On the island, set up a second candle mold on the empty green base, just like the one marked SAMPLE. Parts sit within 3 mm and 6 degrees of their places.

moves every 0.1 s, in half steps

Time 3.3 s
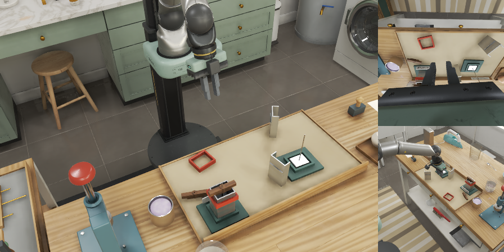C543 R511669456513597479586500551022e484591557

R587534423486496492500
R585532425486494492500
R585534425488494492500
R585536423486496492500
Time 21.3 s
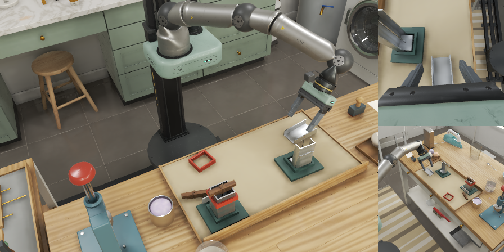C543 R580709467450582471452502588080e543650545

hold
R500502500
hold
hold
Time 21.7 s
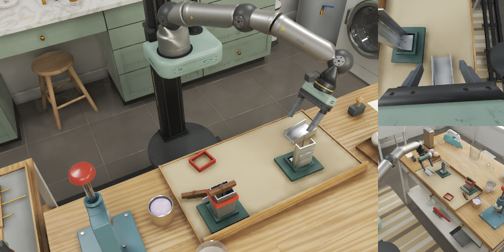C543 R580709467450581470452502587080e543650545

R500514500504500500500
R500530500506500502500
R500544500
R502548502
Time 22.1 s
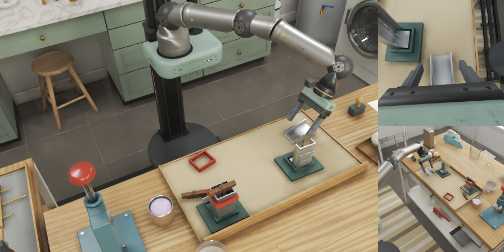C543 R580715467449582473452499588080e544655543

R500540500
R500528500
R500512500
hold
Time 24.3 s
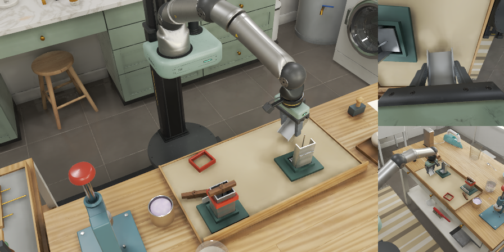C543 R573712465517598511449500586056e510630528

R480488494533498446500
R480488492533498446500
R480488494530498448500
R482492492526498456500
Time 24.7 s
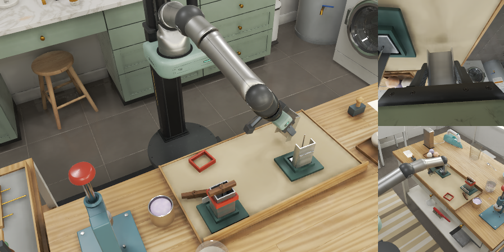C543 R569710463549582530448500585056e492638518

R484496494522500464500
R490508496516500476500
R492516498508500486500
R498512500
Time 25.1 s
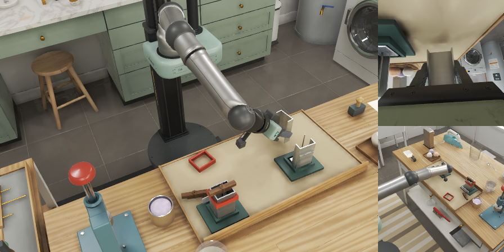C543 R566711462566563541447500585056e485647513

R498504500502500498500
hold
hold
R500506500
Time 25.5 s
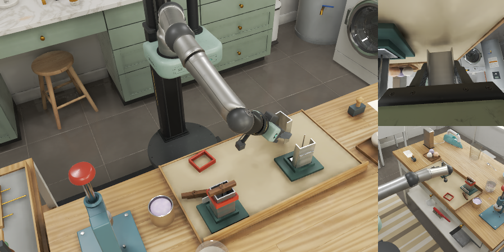C543 R566711462567562542447500585056e485648513

R498514500498500500500
R498516498
R500512500
R502510500
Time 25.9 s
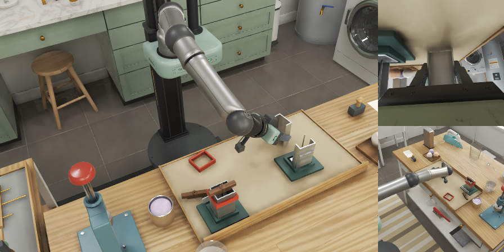C543 R566714462567562541447500585056e484650513

R500508500
hold
hold
R498504500500500500521
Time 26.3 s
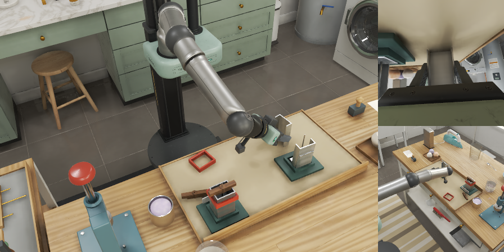C543 R566715462567562542447500585056e485650513

hold
hold
hold
R500488500500500500504
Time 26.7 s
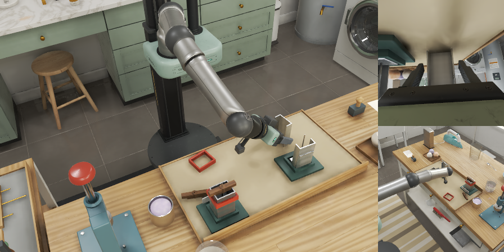C543 R566715462567562542447500585081e484650513

R500466500
R500456500498504502500
R500462500498510502500
R502470498498524504500e480438518
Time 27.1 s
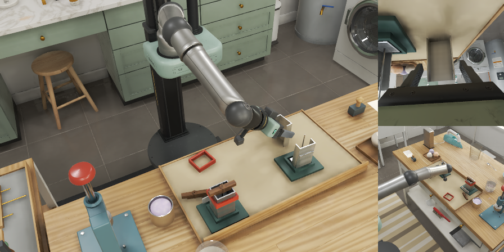C543 R566707462568563537453500588081e483643514

R502478498498542506500e472414530
R500482498498556508500
R498486498498562512500
R496488498498566512500
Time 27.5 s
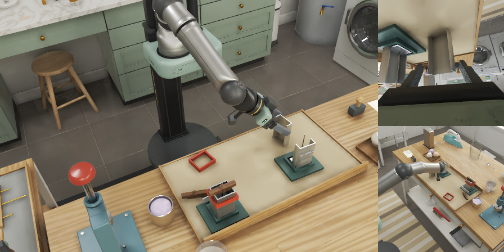C543 R566703462573569504494500600081e477623523

R496490500500568512500
R492492498502566512500
R492492500504566512500
R490492502504566512500
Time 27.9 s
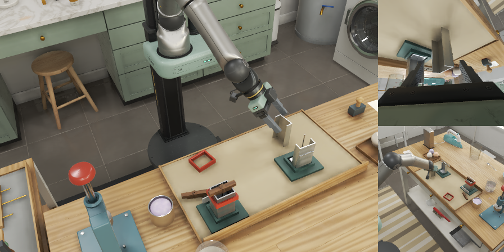C543 R564702462559575471545499589081e482607536

R490492502504564512500
R490494502506562510500
R492494502508558508500e607480577
R492492504508556506500e605494575
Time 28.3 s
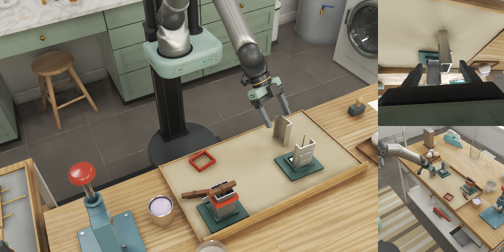C543 R562700462536580452580499559081e503599552

R490492504508556506500e609506575
R492492508508558508500e609520573
R492492506510564506500
R492490508512566504500
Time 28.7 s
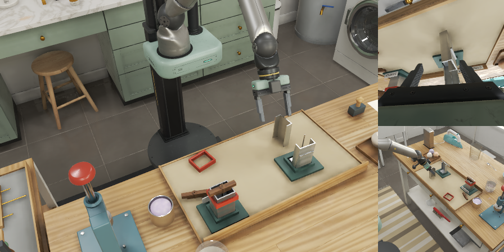C543 R559698464510585448599498516081e526602567

R494488510512566504500
R496488510510568504500
R498488510510568500500
R500486508512566498500
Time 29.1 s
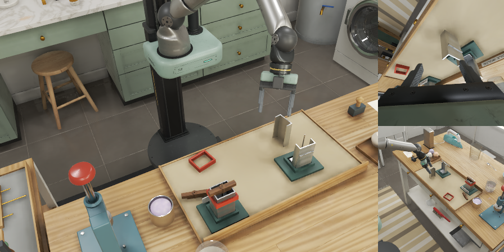C543 R558695466485589457594499465081e542614574

R502484506512566496500
R508482502510564496500
R516476496508556496500
R522474484506546494500
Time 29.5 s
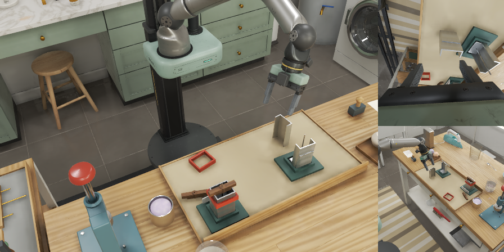C543 R561690466472592474568500427081e546625567

R526484480504536494500
R524500482502526496500
R518520486502516498500
R508532492502508500500
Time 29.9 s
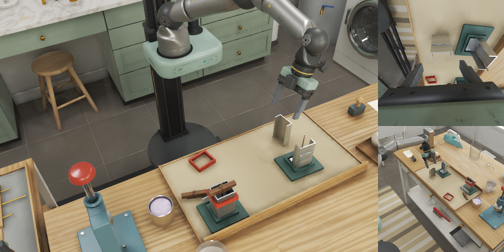C543 R565690463470593480554500416081e545634556

R502528496
hold
hold
R504514500
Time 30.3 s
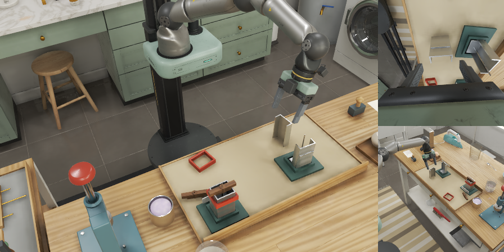C543 R565694462470593481553500415081e545636555

R504530500500502498500
R502542500
R500544500
R502538500
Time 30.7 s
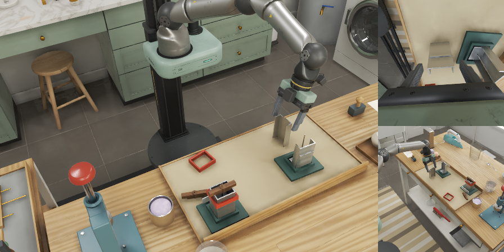C543 R566703462470594482553500415081e547639555

R500526500
R500512500
hold
hold
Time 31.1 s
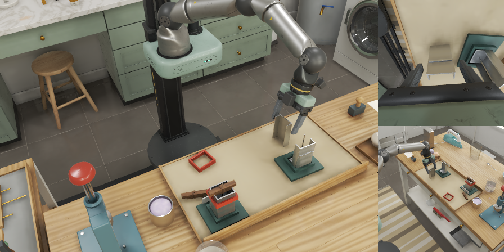C543 R566706462470594481553500415081e547640555

R498500500500500500465
hold
R500500500
hold
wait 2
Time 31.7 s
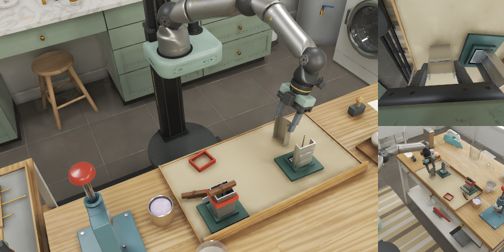C543 R566706462470594481553500415056e547640555

R500484498500498500500e502500504
R502470494500492500500
R504468486500476500500
R504472474498460500500
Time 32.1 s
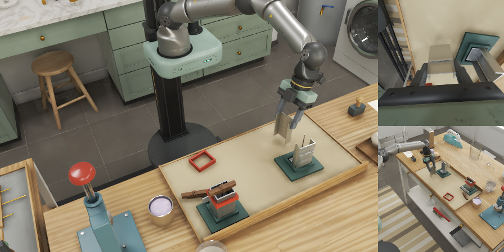C543 R566701460472594479560500420056e547638556

R508476466498450500500
R510478464500442500500
R510480462500436500500
R510482462500436500500
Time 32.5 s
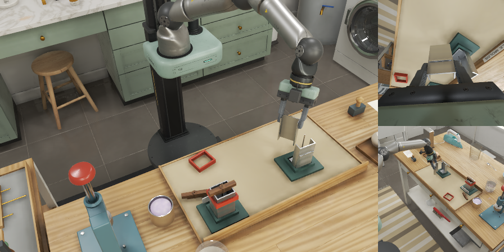C543 R568697454482594470585500448056e543632554

R510484462500438500500
R510484462500436500500
R510486464500436500500
R512490466498438500500
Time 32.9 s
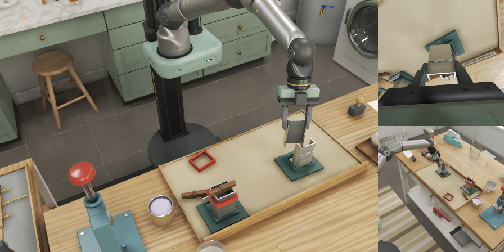C543 R571693444500594465600500501056e536629548

R510496470498446498500
R508500476500454498500
R504510484500470500500
R502518492500484500500
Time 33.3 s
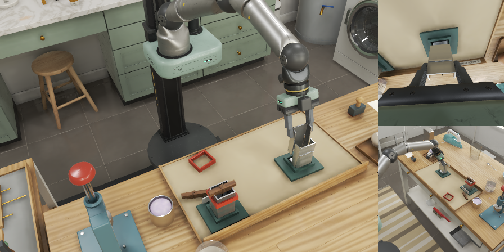C543 R572693439513593466594500535056e530630541

R502514498
hold
hold
R500498500
hold
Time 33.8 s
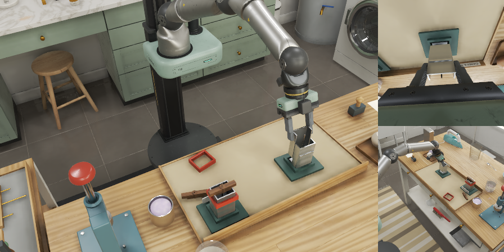C543 R573695438514593467593500537056e529630540

R500506498
R500512496502498502500
R502518496
R500520498
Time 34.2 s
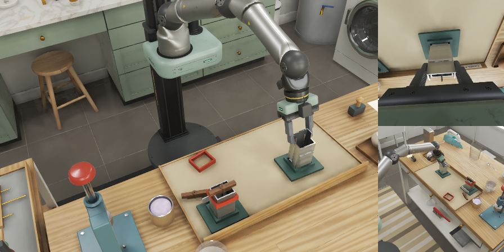C543 R573698438513594468592500538056e529633539

R500518500
R500516500
R500516500e508508502
R500516500
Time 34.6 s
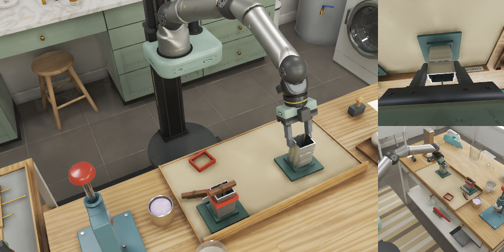C543 R573702438513594468593500538056e530634539

R500510500
R500504500
hold
hold
R500500500500500500514
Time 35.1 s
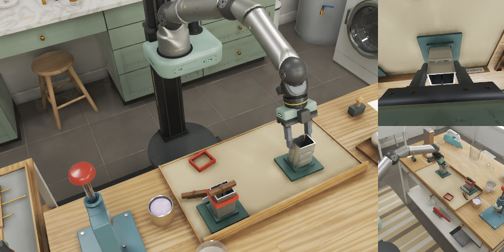C543 R573703438513594468593500538056e531635539

hold
hold
hold
R500488500500500500520
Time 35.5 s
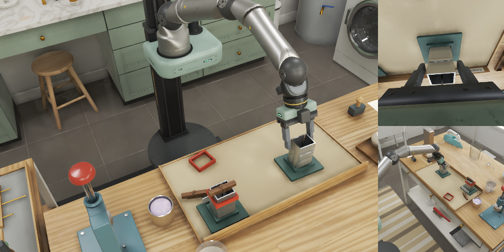C543 R573703438513594468593500538084e531635539

R500464500
R494450502
R484450508498498500500
R460462516498496498500
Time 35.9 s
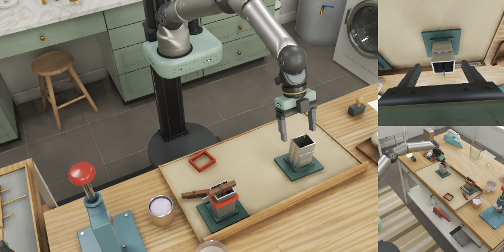C543 R570693439514593467592500539090e529630541

R432480525498494498500
R410500533496492498500
R398516539496490498500
R390524535496490498500
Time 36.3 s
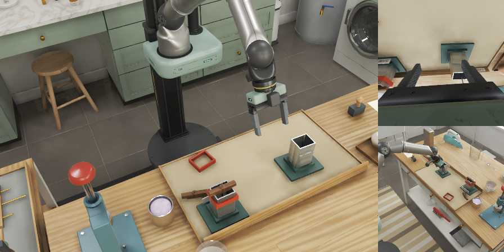C543 R550694446518592465589500545090e520611549

R388528525496490498500e440450511
R388528513496490498500e436464497
R386528501496488498500e430476483
R384528487496488498500
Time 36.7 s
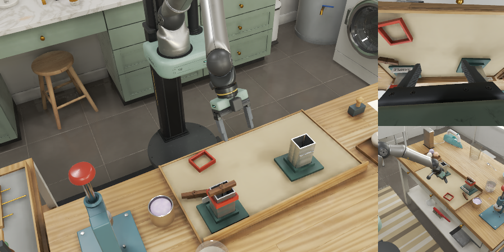C543 R524700448523590463585500553090e506603549

R386528477496490498500
R394528475496492498500
R408530475496492498500
R432532481496492498500
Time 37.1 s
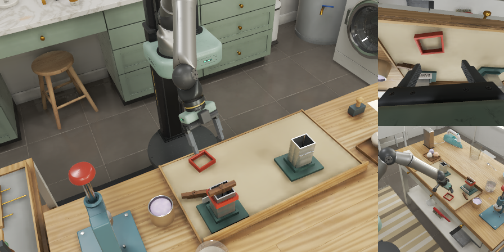C543 R502706443527589462581500558090e490604541

R456532488498496498500
R478524494
R494510498
hold
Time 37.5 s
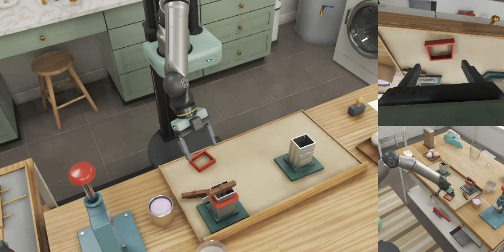C543 R498711442528588462581500559090e485606537

hold
hold
R500526500500498500500
R500550500
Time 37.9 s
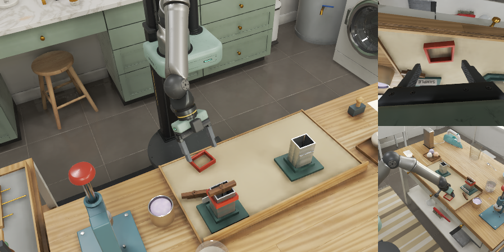C543 R498715442528588462580500560090e485607536

R500552498
R500540500
R500524500
hold
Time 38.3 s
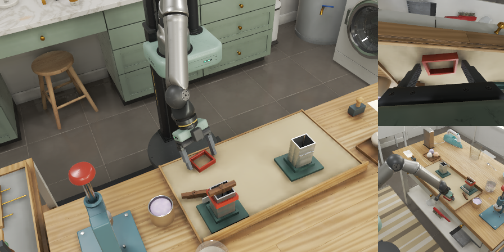C543 R498722441528588462580500560090e483611532

hold
R500498500500500500467
R500500500
hold
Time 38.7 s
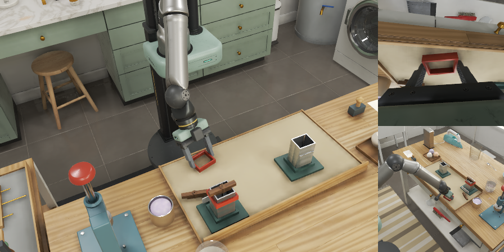C543 R498722442528588462580500560067e483611532

hold
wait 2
R502484502
R510468502
R532456506500504500500
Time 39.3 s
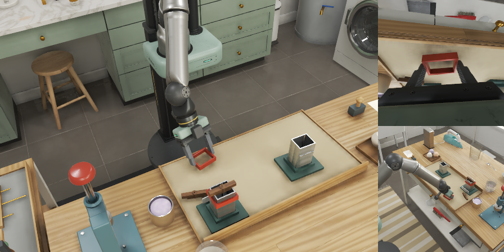C543 R499718442528588462580500560067e484609534

R558452511500506500500e550474534
R580448519500508500500e564474541
R594446521500508500500
R600448519500508500500
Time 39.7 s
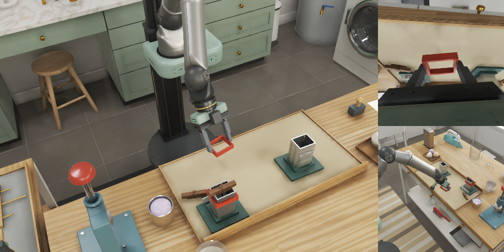C543 R516707445526588461583500555067e496604543

R602448513500510500500
R602448505500510502500
R600446497500510502500
R600448485500510500500
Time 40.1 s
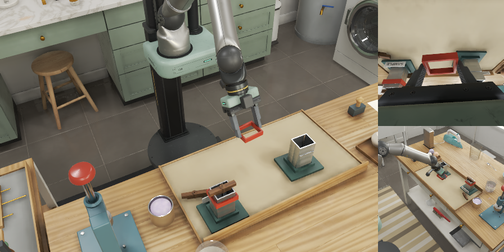C543 R538695447523588459587500549067e511603551

R600448477500508500500
R598450469500508500500
R596454463498510498500
R588472463498510498500
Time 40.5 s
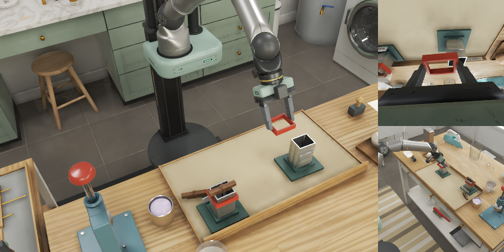C543 R560684440520588458591500542067e523613550

R576490467500508500500
R558514473
R538536480498502498500
R522544490498502498500
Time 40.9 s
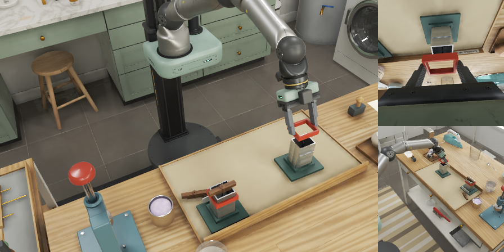C543 R573686434518588457592500538067e529626543

R508538498e514520498
R502524500
hold
hold
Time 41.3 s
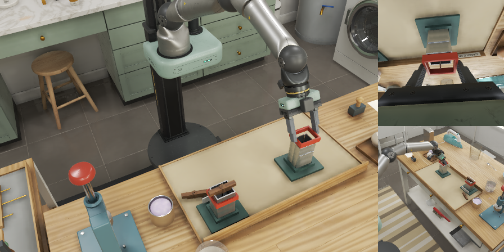C543 R575692434518588456593500538067e531629543

hold
R498504500
R496510498
R498512498
R498514500
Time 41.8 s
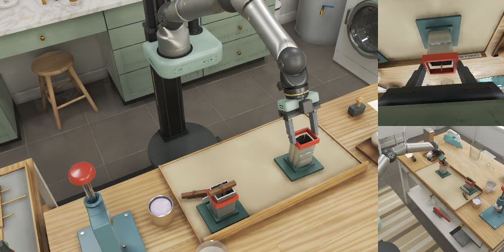C543 R574694434518588456593500538067e531629543

R500520502
R500524500
R500526498
R500524500
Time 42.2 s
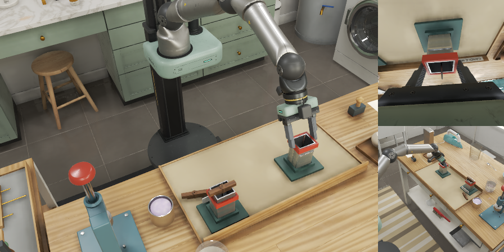C543 R574699434518588456593500538067e531631542

R500520500
R500516500
hold
hold
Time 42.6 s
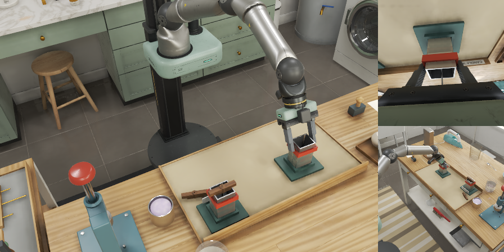C543 R574702434518588456593500538067e532632542

hold
R500502500500500500513
hold
hold
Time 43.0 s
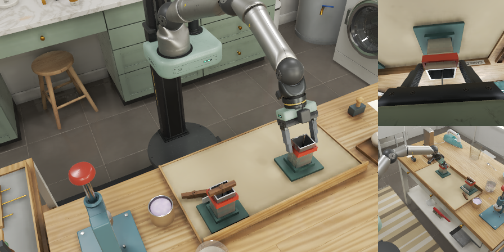C543 R574702434518588456593500538080e532632542

hold
R500486500500500500520
R500462500
R492440500
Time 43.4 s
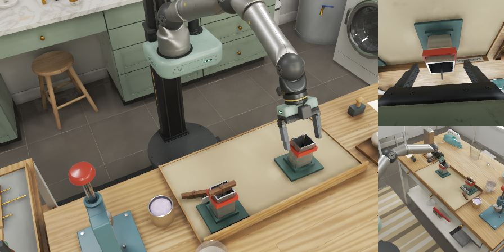C543 R574697434518588456593500538100e531630542

R478426500500502500500
R460430500500504500500
R438450499500504500500
R416480497500506500500
